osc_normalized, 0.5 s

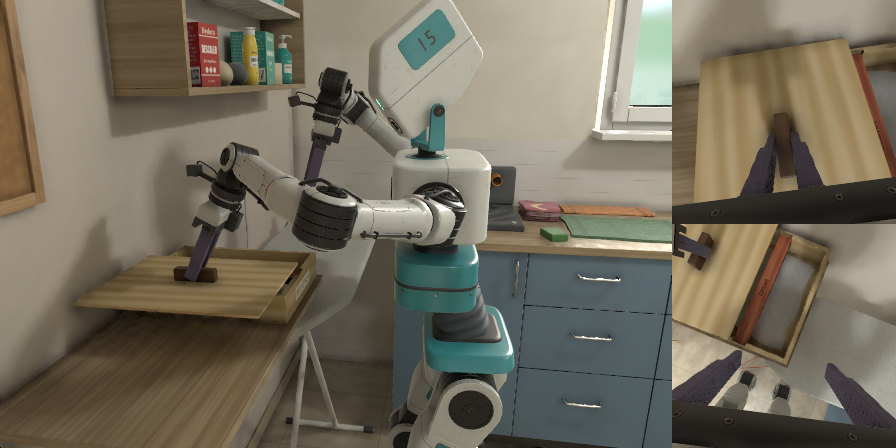R 358 -15 1194, 25 5 -97, 21 -98 0, 128. L 542 272 1068, 43 0 -90, -2 -100 0, 22. Base. Camera 91 1244 1450, 15 -95 -27, -99 -15 -1

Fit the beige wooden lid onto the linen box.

[0.000, 0.000, 0.000, 0.000, 0.000, 0.000, -1.00, -0.036, -0.738, -0.047, -0.006, -0.001, -0.021, 0.99, 0.000, 0.000, 0.000]
